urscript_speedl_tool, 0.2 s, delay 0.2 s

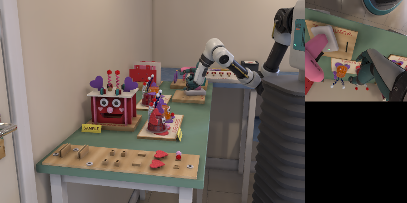R 152 321 1534, -79 34 51, 20 93 -30, 39, tips 15 10 125, 15 84 126, 6 43 74, -10 41 66, -21 39 60. Base. Camera 434, 0 27 96, 100 0 0

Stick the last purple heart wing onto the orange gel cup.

speedl(in_tool([0.146, 0.037, -0.087, 0.35, -0.18, -1.26]), a=5)
rq_move(152)
set_thumb([0.000, 0.000, 0.000])
set_index([0.000, 0.000, 0.000])
set_middle([0.000, 0.000, 0.000])
set_ring([0.000, 0.000, 0.000])
set_little([0.000, 0.000, 0.000])
set_base([0.000, 0.000, 0.00])
